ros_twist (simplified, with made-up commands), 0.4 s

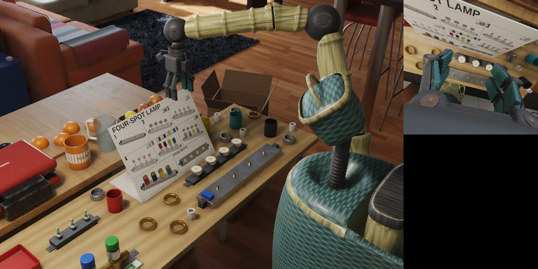R 720 -88 344, -1 -1 -100, 0 -100 1, 75. Base. Camera -328 1010 1120, 55 -64 -54, -76 -65 -1

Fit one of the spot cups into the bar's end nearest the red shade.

twist: {linear: {x: 0.032, y: 0.233, z: -0.012}, angular: {x: 0.00, y: -0.01, z: 0.00}}
gripper: {position: 0.075}
cmd_vel: {linear: {x: 0.000, y: 0.000}, angular: {z: 0.000}}
